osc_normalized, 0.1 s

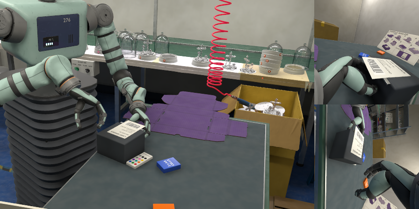R 499 -178 964, 43 -37 -82, 64 77 -1, 44, tips 13 11 105, 18 68 105, 3 67 105. L 504 2 867, 16 -87 -46, -98 -18 0, 44, tips 12 -11 104, 18 -68 105, 4 -68 105. Base. Camera 1223 -722 1416, -59 70 -39, 75 66 4

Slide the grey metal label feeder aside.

[0.000, 0.000, 0.000, 0.000, 0.000, 0.000, -0.09, 0.000, 0.000, 0.000, 0.000, 0.000, 0.000, 0.000, 0.000, 0.000, 0.001, -0.014, -0.002, 0.000, 0.000, 0.000, -0.22, 0.000, 0.000, 0.000, 0.000, 0.000, 0.000, 0.000, 0.000, 0.000, 0.000, 0.000, 0.000]
